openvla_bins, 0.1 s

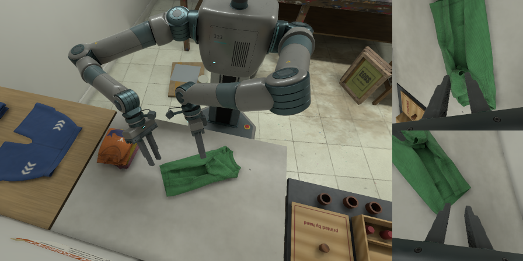R -169 119 833, 30 87 40, -52 50 -69, 30. L 25 92 846, 21 87 45, -16 -42 89, 30. Base. Camera 875, -2 -52 -85

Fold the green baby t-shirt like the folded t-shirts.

129 125 129 133 134 135 66 127 131 124 136 134 139 60 128 128 128
